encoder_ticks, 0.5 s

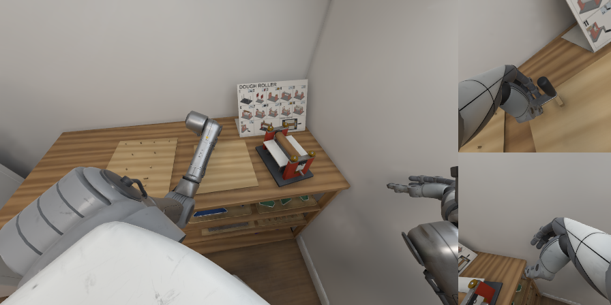R joints 27 35 -30 140 6 -101 111, 587 -186 308, 50 50 -70, 70 -71 -1, 50, tips 13 18 134, 25 84 135, 6 84 136, -11 84 132. L joints 16 15 20 99 -8 -85 26, 574 541 74, 0 0 -100, -72 -70 0, 16, tips 16 -33 134, 26 -64 135, 6 -66 135, -11 -47 61. Torso joints 850. Base. Head 36 47. Camera 120 48 689, 55 40 -73, 59 -81 0
2354,2451,1706,3643,2118,897,3310,50,13,18,134,25,84,135,6,84,136,-11,84,132,2232,2214,2278,3172,1959,1078,2345,16,16,-33,134,26,-64,135,6,-66,135,-11,-47,61,850,0,0,2048,2459,2582

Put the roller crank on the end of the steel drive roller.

2353,2451,1706,3643,2118,898,3310,50,13,18,134,25,83,136,6,84,136,-11,84,132,2237,2212,2271,3191,1959,1049,2335,1,20,-69,118,23,-46,128,6,-50,127,-11,-47,61,850,0,0,2048,2457,2582
